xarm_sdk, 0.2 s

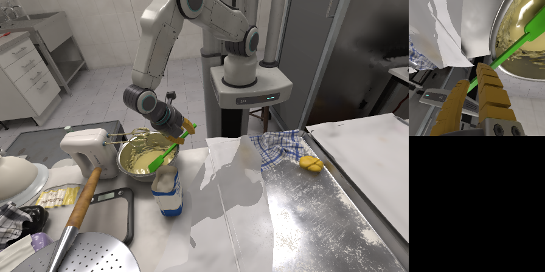R 299 -258 133, -35 38 -86, -18 -93 -33, 33. Camera 840 -231 600, -74 6 -67, 13 99 -6
arm.set_servo_cartesian([299.3, -258.2, 133.4, -158.7, 22.9, -2.1])
arm.set_gripper_position(279)

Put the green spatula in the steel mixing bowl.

arm.set_servo_cartesian([305.5, -249.0, 163.2, -163.3, 18.7, -2.3])
arm.set_gripper_position(390)
